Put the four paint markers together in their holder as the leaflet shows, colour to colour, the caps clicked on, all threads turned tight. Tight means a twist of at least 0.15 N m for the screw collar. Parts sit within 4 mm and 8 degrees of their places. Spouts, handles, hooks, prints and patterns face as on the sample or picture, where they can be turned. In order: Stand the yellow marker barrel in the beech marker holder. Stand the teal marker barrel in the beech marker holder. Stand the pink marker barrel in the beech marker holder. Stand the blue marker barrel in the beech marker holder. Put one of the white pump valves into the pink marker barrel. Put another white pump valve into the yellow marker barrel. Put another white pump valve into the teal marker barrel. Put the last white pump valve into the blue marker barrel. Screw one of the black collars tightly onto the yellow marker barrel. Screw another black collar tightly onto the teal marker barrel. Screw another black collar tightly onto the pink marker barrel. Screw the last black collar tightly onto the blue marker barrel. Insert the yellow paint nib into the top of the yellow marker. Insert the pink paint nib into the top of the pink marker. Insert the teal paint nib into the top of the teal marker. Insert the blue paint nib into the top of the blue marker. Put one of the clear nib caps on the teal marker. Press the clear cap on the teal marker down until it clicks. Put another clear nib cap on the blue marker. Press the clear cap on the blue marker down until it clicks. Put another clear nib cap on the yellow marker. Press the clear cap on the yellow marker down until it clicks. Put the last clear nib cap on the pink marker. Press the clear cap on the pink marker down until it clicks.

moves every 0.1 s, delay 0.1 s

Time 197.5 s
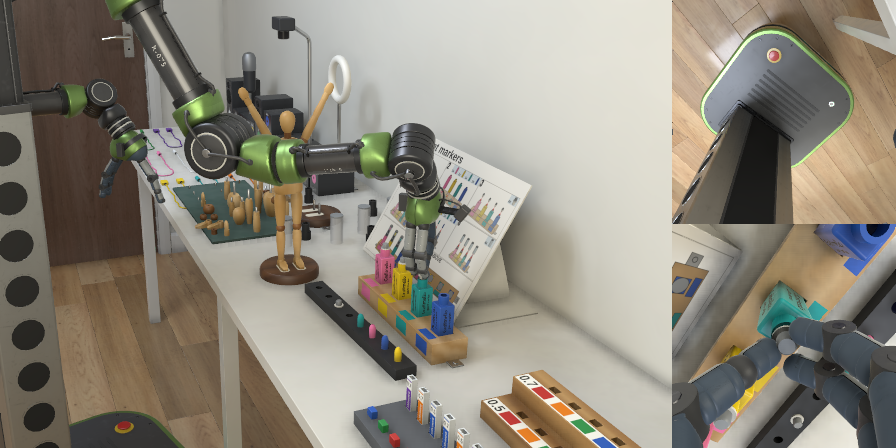C520 R540644587500600496456496410002t500490645i512512647m488506646e450591599 L380650712500600500595500469126t500575645i512426647m488426647e294584668

R498512500
R498513500
hold
hold
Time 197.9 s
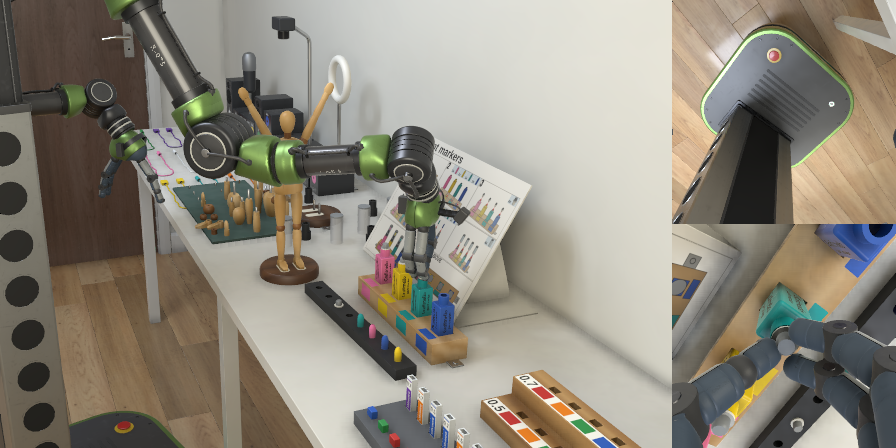C520 R539645586501600495456496410002t500490645i512511645m488506646e450591599 L380650712500600500595500469126t500575645i512426647m488426647e294584668

R499509501
R498505501
R498502501
R498499501
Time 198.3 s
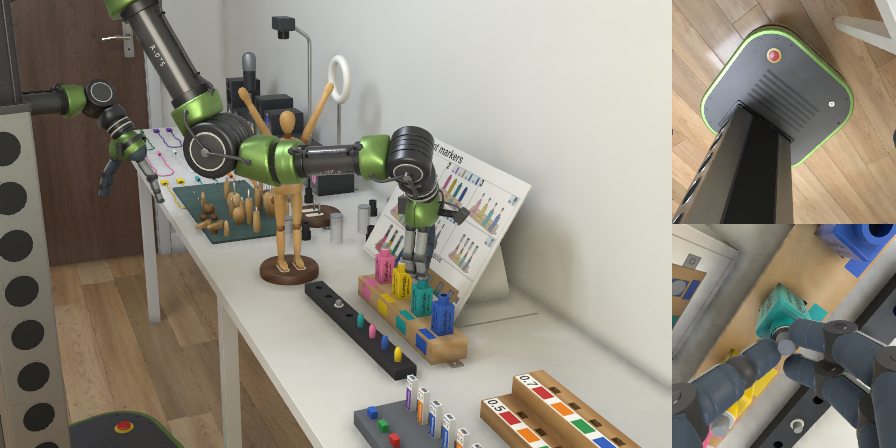C520 R539645587501600495456496410002t500490645i512511645m488506646e450591599 L380650712500600500595500469126t500575645i512426647m488426647e294584668

hold
hold
hold
R499500500i500496499
R499500500t500501500i500499500
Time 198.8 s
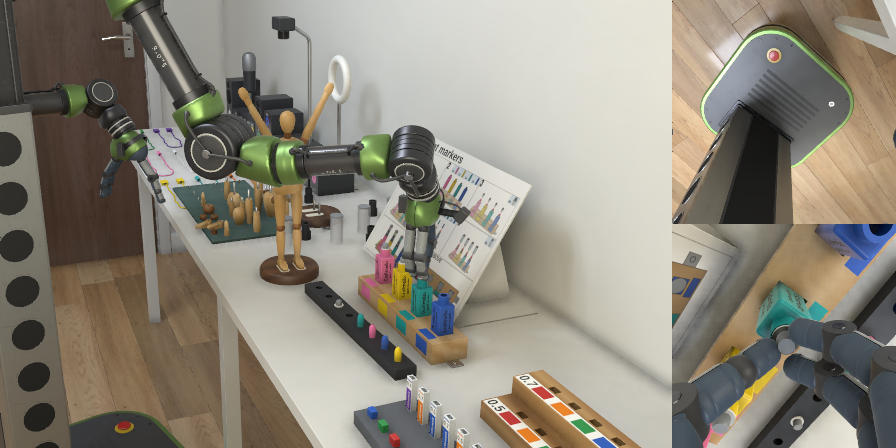C520 R539645587500600496456496410002t500489645i512511646m488506646e449591600 L381650712500600500595500469126t500575645i512426647m488426647e294584668

Rt500499500i500501500m500501500
Rt500498500i500502500m500503500
Rt500496500i500503500m500504500
Rt500495500i500504500m500505500
Rt500493500i500507500m500508501
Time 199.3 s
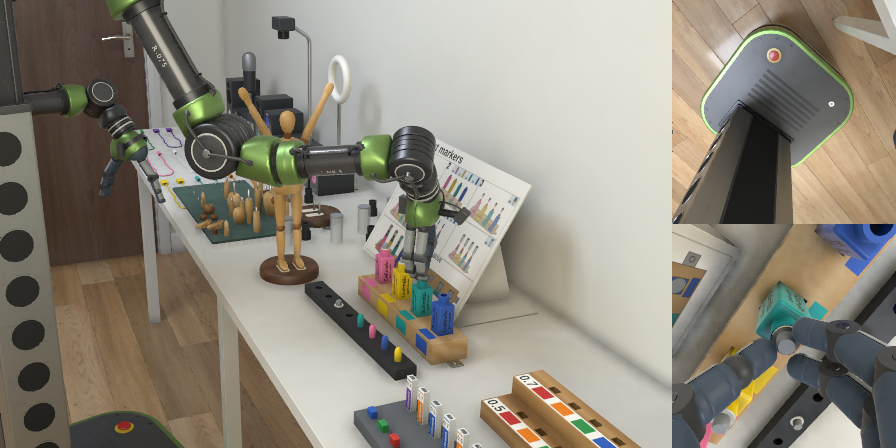C520 R539645587500600496456496410008t500486645i512514646m488509645e450591599 L381650712499600500595500469126t500575645i512426647m488426647e294584668

Rt500495500i500507500m500508501
Ri500502500
Ri500499500
hold
hold
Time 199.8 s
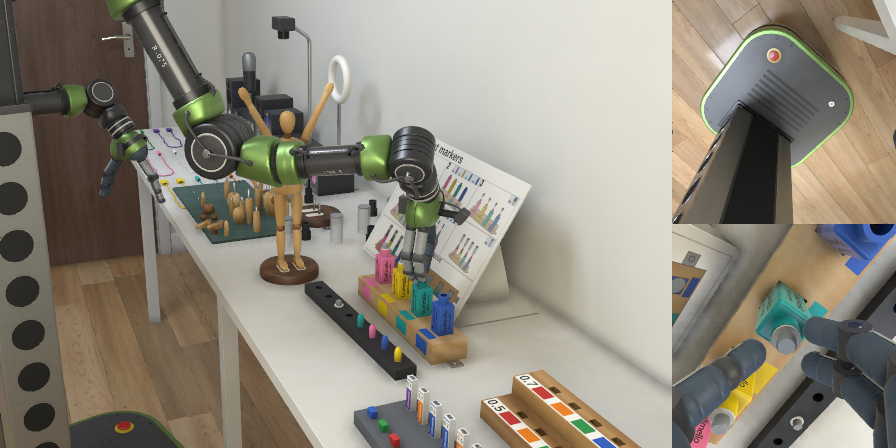C520 R539645587500600496456496410020t500481645i512519646m488518647e450591599 L381650712500600500595500469126t500575645i512426647m488426647e294584668

R499491500t500502500m500499500
R496484501t500506498i500497499m500496499
R486480506t500502500i500499500m500498500
R472482512501500499500t500505498i500495499m500495499
